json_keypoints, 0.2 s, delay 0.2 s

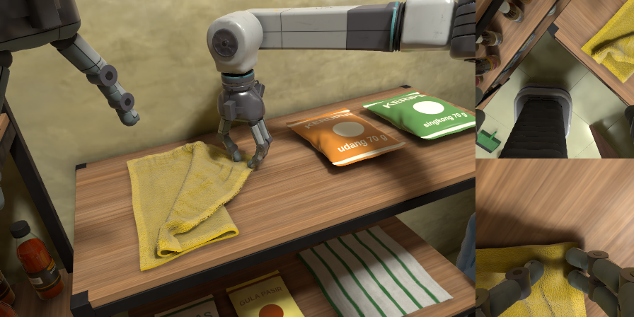R 613 -447 869, 0 0 -100, -100 -4 0, 21, tips 0 -19 145, 12 18 146, -12 19 146. L 557 -73 1103, 0 0 -100, 0 -100 0, 126, tips 0 75 145, 12 -74 147, -12 -74 147. Camera 270 80 1244, 48 -71 -51, -85 -52 -9
{"right": {"points": [613.4, -447.2, 988.7, 633.8, -446.0, 868.7, 593.1, -447.7, 868.7], "thumb": [0.0, -18.9, 145.5], "index": [11.5, 18.4, 146.4], "middle": [-11.5, 19.3, 146.2]}, "left": {"points": [557.5, -73.0, 1222.7, 557.4, -145.8, 1102.5, 557.3, 0.3, 1102.8], "thumb": [0.0, 75.1, 145.4], "index": [11.5, -74.1, 146.5], "middle": [-11.5, -74.1, 146.5]}}

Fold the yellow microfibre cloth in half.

{"right": {"points": [617.0, -447.1, 985.7, 630.3, -446.4, 865.7, 603.5, -447.5, 865.7], "thumb": [0.0, -11.1, 145.5], "index": [11.5, 11.0, 146.4], "middle": [-11.5, 13.1, 146.2]}, "left": {"points": [557.7, -73.5, 1222.6, 557.5, -146.4, 1102.5, 557.5, -0.3, 1102.6]}}
